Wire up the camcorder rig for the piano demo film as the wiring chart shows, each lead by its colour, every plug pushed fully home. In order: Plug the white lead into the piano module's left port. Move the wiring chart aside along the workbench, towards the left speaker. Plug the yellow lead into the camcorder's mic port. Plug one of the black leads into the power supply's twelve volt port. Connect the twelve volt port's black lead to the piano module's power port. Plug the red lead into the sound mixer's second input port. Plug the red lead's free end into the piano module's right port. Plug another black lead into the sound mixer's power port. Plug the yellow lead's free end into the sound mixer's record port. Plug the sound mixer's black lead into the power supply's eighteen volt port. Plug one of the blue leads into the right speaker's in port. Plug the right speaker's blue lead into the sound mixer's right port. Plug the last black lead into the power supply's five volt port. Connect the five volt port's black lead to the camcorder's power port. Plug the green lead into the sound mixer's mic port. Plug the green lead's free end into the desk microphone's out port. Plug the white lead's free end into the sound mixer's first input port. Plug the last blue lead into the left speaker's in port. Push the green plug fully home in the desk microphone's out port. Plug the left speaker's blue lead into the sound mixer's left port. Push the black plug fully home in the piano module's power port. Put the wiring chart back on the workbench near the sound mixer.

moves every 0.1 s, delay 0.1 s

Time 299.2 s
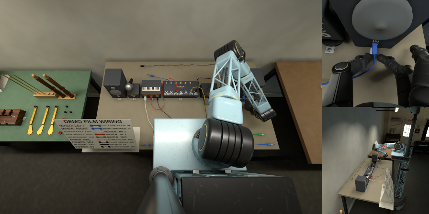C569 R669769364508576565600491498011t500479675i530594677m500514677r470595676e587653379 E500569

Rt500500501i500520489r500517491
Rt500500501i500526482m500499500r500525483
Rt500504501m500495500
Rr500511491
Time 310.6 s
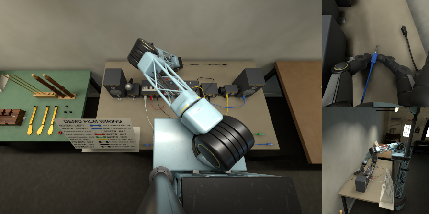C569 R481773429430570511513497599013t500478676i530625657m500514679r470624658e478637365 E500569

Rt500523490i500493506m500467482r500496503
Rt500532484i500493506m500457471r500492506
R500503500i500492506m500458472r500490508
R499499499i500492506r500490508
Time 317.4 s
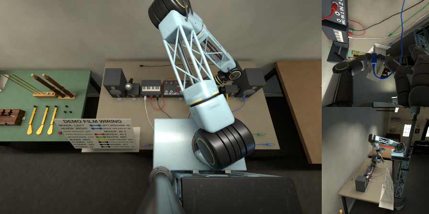C569 R548717348433570477534502406007t500481675i530593677m500512678r470601675e507596378 E500569

R504529540t500528486i500501499m500457471e506520506
R506523549500501499500r500506496e506516505
R507519551i500501500e511514506
R508520550i500501500e512515506
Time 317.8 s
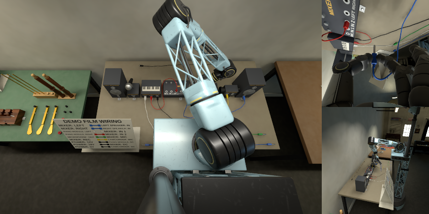C569 R550728363433570476534501406007t500481675i530593676m500511678r470601674e509603380 E500569

R509522545e515519507
R507525535e512522506
R505526524e511520505
R503524513e510518504
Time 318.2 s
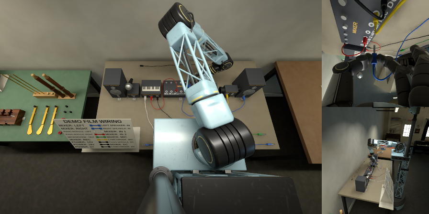C569 R554740383433570476534500406007t500481675i530594676m500511678r470602674e516615384 E500569

R501518505e505513502
R501510501
Rt500525488i500499500m500461475
Rt500520491i500498501m500467481r500505497
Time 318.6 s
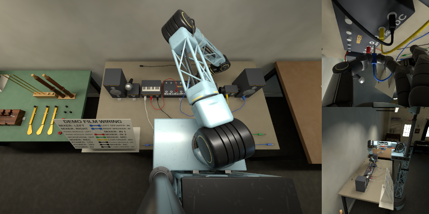C569 R554746385433571477534501406007t500481675i530594676m500511678r470602674e518618384 E500569

Rt500515494i500497501m500474486r500504498
Rt500512496i500498501m500479490r500504497
Ri500501500r500503498
Rm500478489r500501499
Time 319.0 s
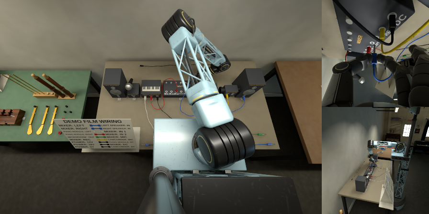C569 R554746385433571477534501406008t500481675i530592677m500512678r470605672e518618384 E500569

Rr500498501
R500502499
R500505499t500513495i500501499r500497501
R500504499
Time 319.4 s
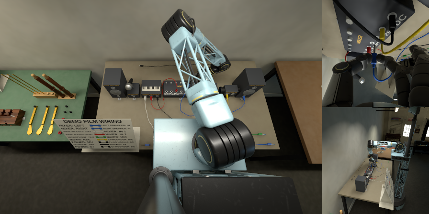C569 R554747385433571477534501406008t500480675i530594677m500512678r470604673e518619384 E500569

Rr500497502
Rr500495502
hold
hold
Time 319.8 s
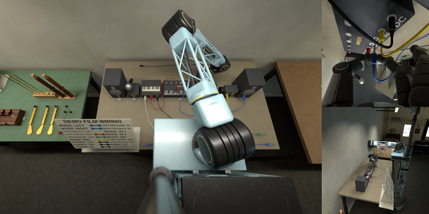C569 R554748385433571477534501406008t500480675i530595676m500512678r470598675e518619384 E500569

R500502499r500497501
R500504499
R500506499
R499508498
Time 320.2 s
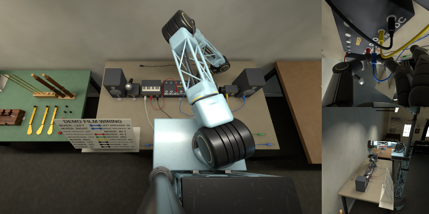C569 R554749385433571477534501406008t500480675i530595676m500512678r470595676e519620385 E500569

R499509498
R500508499e499508500
R500506500
R500504500
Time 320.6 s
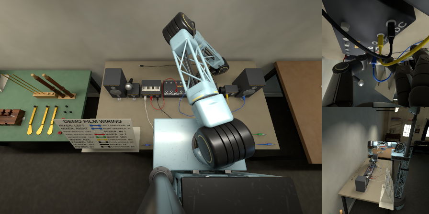C569 R554752384433571477534501406008t500480675i530595676m500512678r470595676e519623385 E500569

R500502500
R500502500t500515494m500476488
Rt500518492m500471484
Rt500521491m500467481
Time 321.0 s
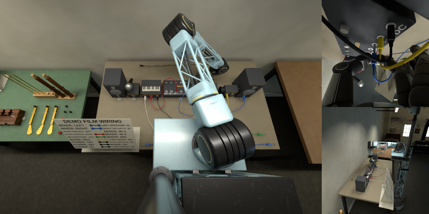C569 R554753384433571477534501406008t500481675i530595676m500512678r470595676e519623385 E500569

Rt500525488m500462476
R500502500t500528486m500458472
R499503500m500457472
R499504500
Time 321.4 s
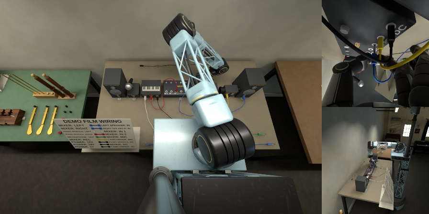C569 R554753384433571477534501406007t500481675i530595676m500512677r470595676e519623385 E500569

R499505499
R499505499
hold
hold
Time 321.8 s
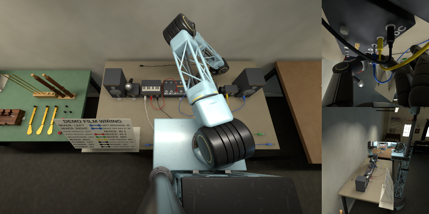C569 R555753384433571477534501406006t500482674i530595676m500512677r470595676e520623385 E500569

R497504499
R496504499
R496505499
R497508499
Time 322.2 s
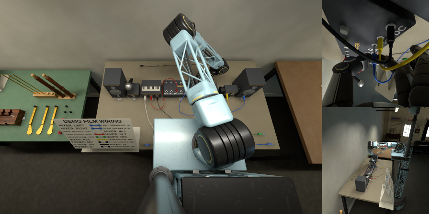C569 R554753384433571477534501406006t500482674i530595676m500512677r470595676e519623385 E500569

R497510499
R497511499
R496511499
hold
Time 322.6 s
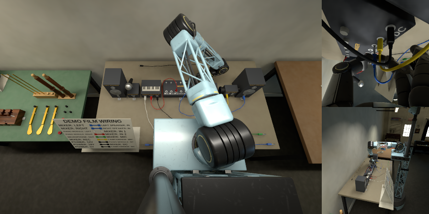C569 R555754385433571477534502406006t500482674i530595676m500512677r470595676e520623385 E500569

hold
hold
hold
hold
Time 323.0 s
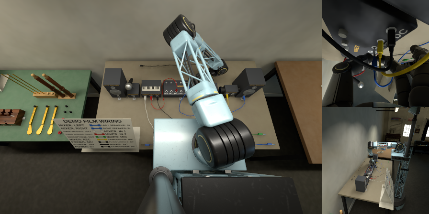C569 R554755384433571477534501406006t500482674i530595676m500512677r470595676e520624385 E500569

hold
R497502499
R497501499
R497503499
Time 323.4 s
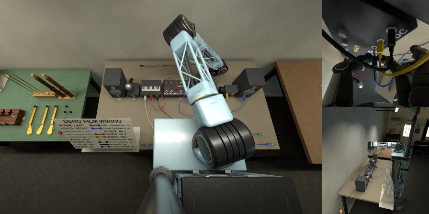C569 R554755384433571477534501406006t500482674i530595676m500512677r470595676e519624385 E500569

R497505499
R499507499e497508499
R499509499e497509499
Re500505500
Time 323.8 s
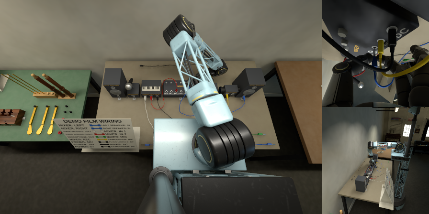C569 R553756384433571477534501406006t500482674i530595676m500512677r470595676e519625385 E500569

hold
hold
hold
R499503499
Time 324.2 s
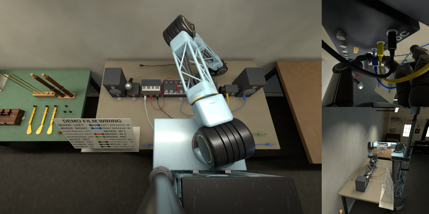C569 R553756384433571477534501406006t500482674i530595676m500512678r470595676e519625385 E500569

hold
hold
hold
hold
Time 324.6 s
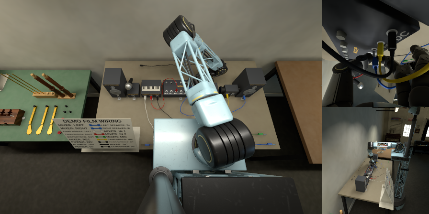C569 R553756384433571477534502406006t500482674i530595676m500512678r470595676e520625385 E500569

R499500499
R499496500500500499500
R500492500500500498500
R501489501501500496500t500525488i500499500m500460475
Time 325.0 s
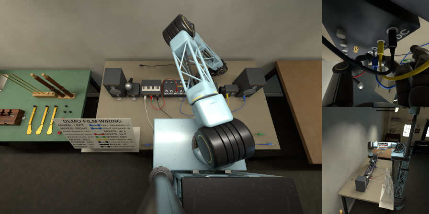C569 R553754384434571477534501406006t500482674i530595676m500512678r470595676e519623384 E500569

R500490501501500490500t500520491i500496502m500467481r500496502e474487494
R498492501501500486500t500515494i500494503m500474487r500493503e462485488
R497494500502500483500t500513495i500497502m500477489r500496502e456488484
R498494501502500482500i500501500m500478489r500500499e451490480
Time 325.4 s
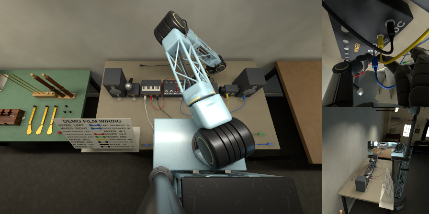C569 R553751384448583479533497406007t500481675i530590678m500512678r470590678e505617380 E500569

R498494500502500482500t500515494i500503499m500474487r500503499
R497495501502500482500t500519492i500503498m500470484r500504499
R497496501502500483500t500521491m500466481r500503499
R498497501501500484500t500524488i500502499m500462477e460499476
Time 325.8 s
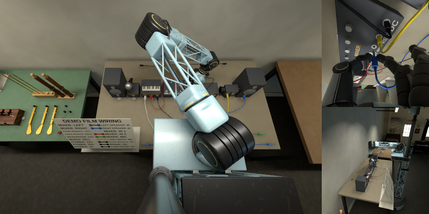C569 R553749384468593481532492406007t500481675i530593677m500512678r470593677e490613373 E500569

R498500500501500489500t500527487m500459474
R499503500t500528486m500457472
R500504500500499498500t500526488m500460475
Rt500520491i500496501m500466481r500497501
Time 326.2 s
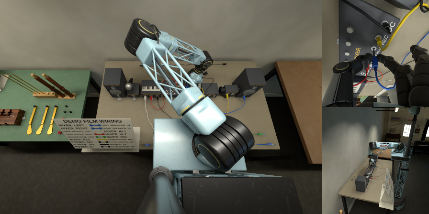C569 R553750384480596483531489405006t500482674i530595676m500512678r470594677e479614366 E500569

R500500499500500500500t500515494i500494502m500474487r500494502
Rt500512496i500497501m500479490r500497501
R501500500i500501500r500501500
Ri500503499r500503499
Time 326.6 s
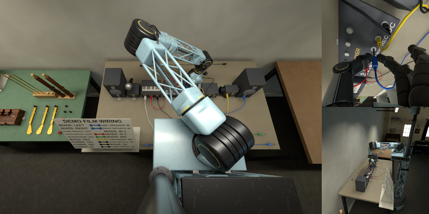C569 R553750384480596482531489406008t500481675i530591678m500512678r470591678e478615366 E500569

hold
hold
R501501500500500502500t500513495i500502499r500502499
R501501500500500504500
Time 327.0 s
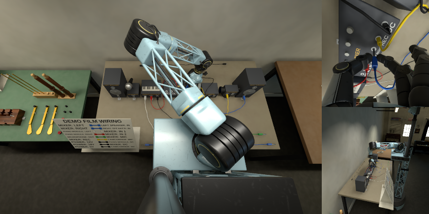C569 R553750384480596482531489406008t500481675i530593677m500512678r470593677e478614366 E500569

R502502500500500505500e512503508
R503503499500500506500e516504510
R503505499500500505500
R501505500
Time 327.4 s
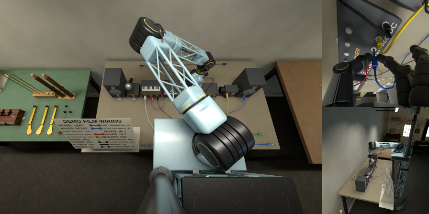C569 R553751384472594482532492406008t500481675i530594676m500512678r470594676e485615370 E500569

R500505500
R500504499
hold
hold
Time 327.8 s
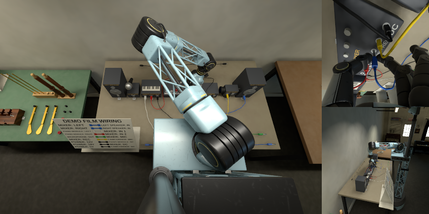C569 R554753384472594482532492406008t500481675i530594676m500512678r470594676e486616371 E500569

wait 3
R500500500
hold
R499500500
hold
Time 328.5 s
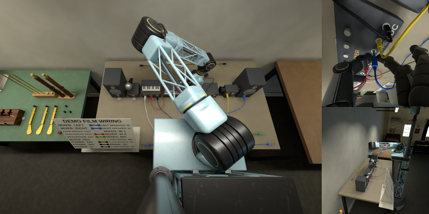C569 R553753384472594482532492406008t500481675i530594676m500512678r470594676e486616371 E500569

R499501500
R499502500
R500504500
hold
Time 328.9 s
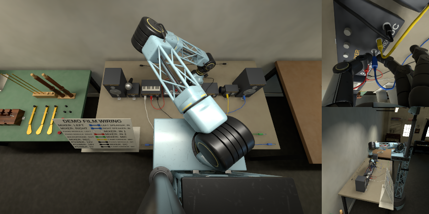C569 R553754384472594482532492406008t500481675i530594676m500512678r470594676e486616371 E500569

R500502500
hold
hold
hold
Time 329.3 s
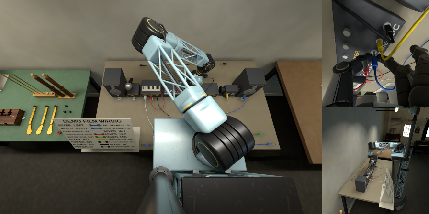C569 R553755384472594482532492406008t500481675i530594676m500512678r470594676e486617371 E500569

hold
R500502500e498505499
R500505500
R500507500
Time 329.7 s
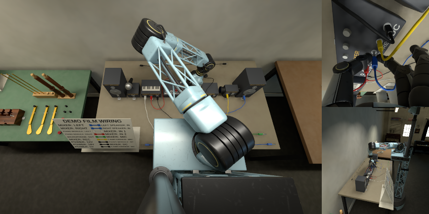C569 R553756384471594482532492406008t500481675i530594676m500512678r470594676e485618371 E500569

R501506499
R500504499t500515493m500478489
R500504500t500518492m500473486
Rt500520491m500469484
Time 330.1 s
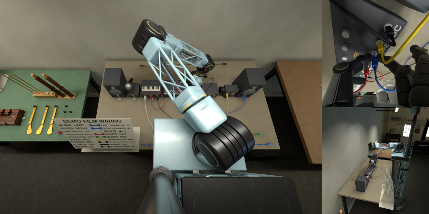C569 R553757384471594482532492406007t500482675i530594676m500513678r470594676e486619371 E500569

Rt500523489m500464480
Rt500525488m500461477
Rt500528486m500457473
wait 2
R500501500
Rt500521490m500466481
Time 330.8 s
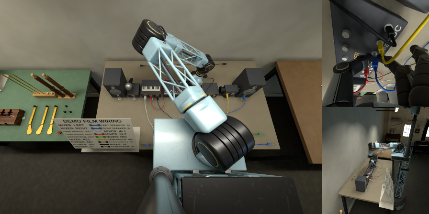C569 R553757384471594482532492406006t500483674i530594676m500513678r470594676e486619371 E500569

R501501500t500507497m500487495
Rt500499500m500499500
Rm500501500
hold
Rt500499500
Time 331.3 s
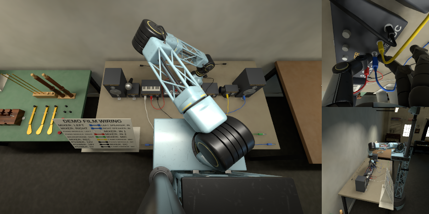C569 R553757384472594482532492406011t500481675i530594676m500515678r470594676e486619371 E500569

Rt500497500m500501499
Rt500497500m500502499
Rt500497500
Rt500499500m500501500
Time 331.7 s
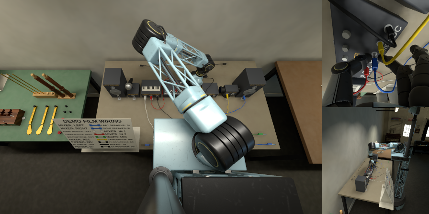C569 R553757384472594482532492406015t500478675i530594676m500517678r470594676e486619371 E500569

R500499500t500501500
R500497499i500513494m500503500r500513494
R500494499t500501501i500517491r500517491
R500493499t500500501i500517490r500517490
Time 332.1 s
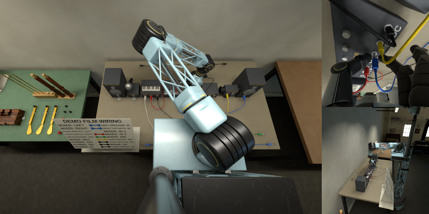C569 R553756384472594482532492406017t500478675i530601673m500519678r470601673e486618371 E500569

R500492499t500499501i500516489r500516489
R500492499i500513490r500513490e497496498
R500493499i500509493r500509492
Ri500505496r500505495
